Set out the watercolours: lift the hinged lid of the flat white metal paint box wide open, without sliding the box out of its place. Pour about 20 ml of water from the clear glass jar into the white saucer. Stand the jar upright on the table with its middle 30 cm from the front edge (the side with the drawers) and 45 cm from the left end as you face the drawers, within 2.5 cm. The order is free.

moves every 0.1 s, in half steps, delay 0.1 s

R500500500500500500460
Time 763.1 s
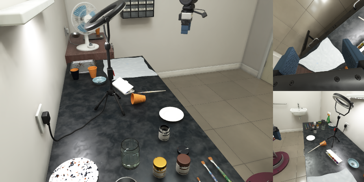C530 R571573557500600500466500406094e685456473

R494504497499502501460
R486510492496502504460
R473522482492506506462
R457536473486510509500
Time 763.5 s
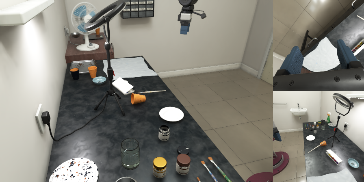C530 R568575555497600497464496407060e683457474

R441548466482512513500
R429556461479514516500
R425558457478516518500
R424562456475518518500
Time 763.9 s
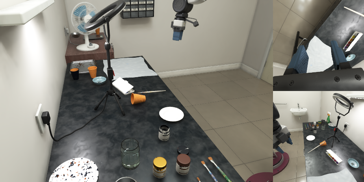C530 R554587547486598483456479413051e674462478

R424560456477518519500
R425560457477516519500
R424558458477516519500
R422560457477516519500
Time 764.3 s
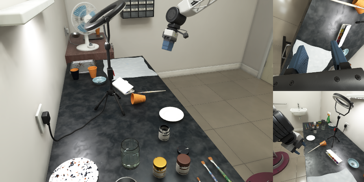C530 R537600537470590470450458424051e663470482

R424558456477516519500
R422558457477518519500
R424558458476518516500
R424560458476516516500
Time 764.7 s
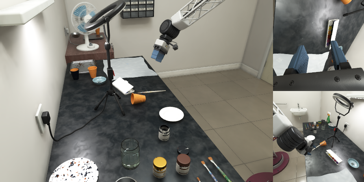C530 R520612528455580460448440440051e651479485

R424556458477516519500
R424560458477518519500
R427552461479516519500
R438550467481514515500
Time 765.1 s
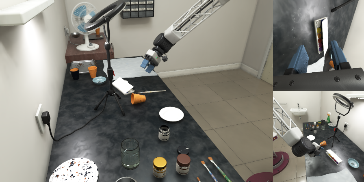C530 R504625519440566454450425457051e640491486

R453534475485512513500
R470526483489508509500
R481510491495504506500
hold
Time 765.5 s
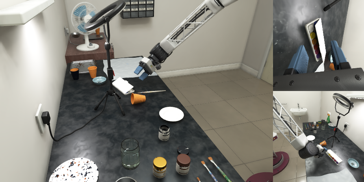C530 R497630515433558452453418467051e634497487

hold
R501502501500500500460
R499506501500500500460
R497508500499500501460
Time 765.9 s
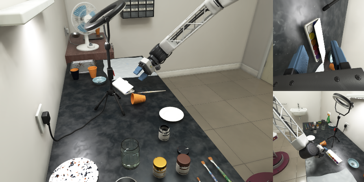C530 R496630515433557453453418467051e634497487

R493514499497500503500
R490520502497500503500
R490524502497500503464
R490520502497500506500
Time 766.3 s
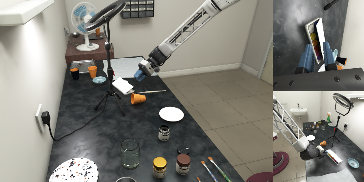C530 R495634516432555451455417468011e631501488

R489520500497500506500
R487522502496500504500
R487522502496500504500
R487520499
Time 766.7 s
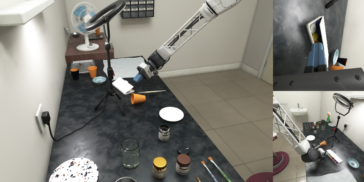C530 R492639516430551450458414470000e628505490

R483516492500500503500
R478518488
R477518484499500501500
R475514482
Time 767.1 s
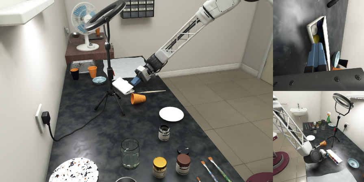C530 R488643513430550450459413471000e624509489

R477510484
R480510486
R486510489
R490510490501500499510
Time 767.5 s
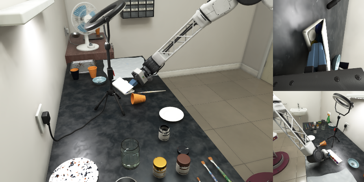C530 R483645510430550450459413471000e621512488

R494508495503500497507
R497506500504500496512
R497504500504500493500
R500506497504500493516
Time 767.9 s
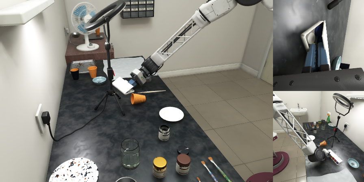C530 R482645510431553451457415469004e621512487

R498504496504500493500
R498510496504500493514
R497510494
R498512493501500496510
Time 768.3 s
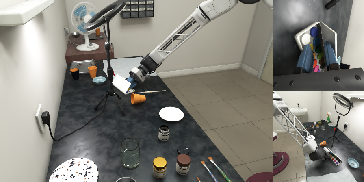C530 R481643510433556452454417467027e621510486

R497510494
R497512494501500499510
R496510493501500499500
R497514492503500494511
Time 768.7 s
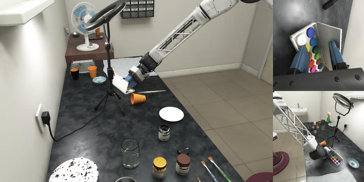C530 R481641509433557453454418466044e621509486

R495512490505500491500
R495516490505500489509
R491512489508500486500
R493516490512500481510
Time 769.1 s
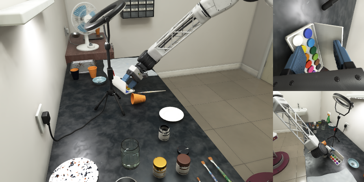C530 R479640508438565456447424462061e621507483

R491514489514500480500
R493518490514500480508
R490516488514500480500
R490518488515500478507
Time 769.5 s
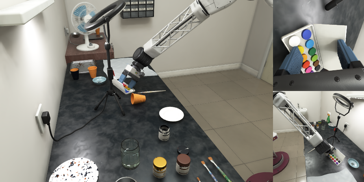C530 R477640506449578464437437454076e618506480

R488518489515500478500
R490520490515500478507
R488518489515500478500
R490520490515500478506
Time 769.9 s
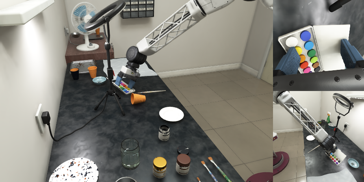C530 R475642505463589474427455448089e614507476

R490520490516500477500
R490522490518500475500
R490522490516500477500
R493520493515500478500
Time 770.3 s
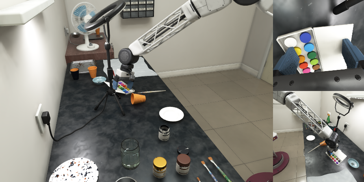C530 R473644503481597486421477443094e609511472

R494516495514500483500
R496514499508500488500
hold
R500506500500500500500
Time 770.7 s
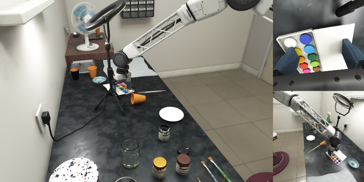C530 R472646503491599493419489442094e605515471

hold
hold
R500498500
R500488500
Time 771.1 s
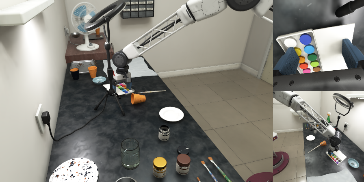C530 R472646502491599494419489442094e605515470

R501472499
R504456498499500501460
R514448494497500503460
R526446486496502507460
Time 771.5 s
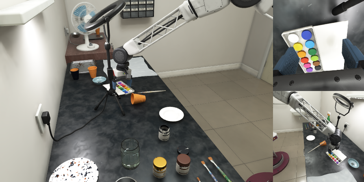C530 R473638502490599493419487442094e609510470

R545446476492502512500
R563450468489500514460
R574452462489500517460
R581454458488502519460
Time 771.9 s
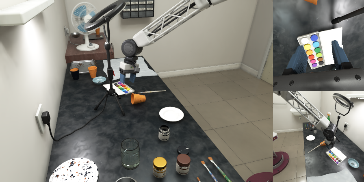C530 R486627495479597486421475444047e623494466

R582456456486502517500
R582456456485502519500
R582464456485502519500
R585476456488500519500
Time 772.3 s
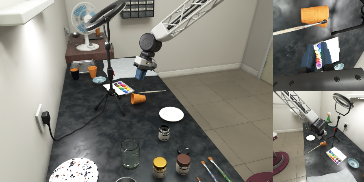C530 R504618486465591477425458449015e641478462

R586492455488500519500
R586502455485502519500e563460485
R588510453485502519500
R588514453486502520500
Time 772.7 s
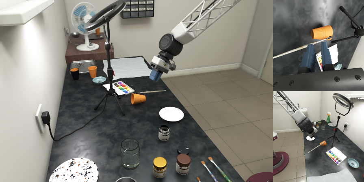C530 R522618476452582469432443455015e656470459

R588516453486500520500
R589516452485500519500
R589516452485502519500
R588516453486502520500
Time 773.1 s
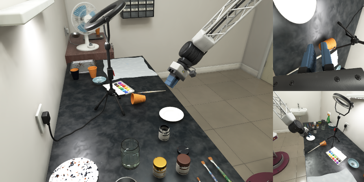C530 R542621465440570462441429462015e670468455

R579518457488502519500
R571524460488500519500
R553532467489500517500
R532540475489500514500
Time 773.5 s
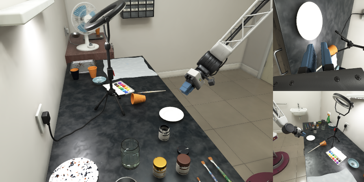C530 R557626457431558457451418469015e679471452

R511550483489500514500
R497558489490500513500
R490554493492500512500
R490546493493500510500
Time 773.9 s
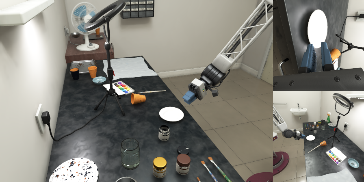C530 R557638454425548453459412475015e672480454

R493532496496500507500
R497522497499500504500
R497510500
hold
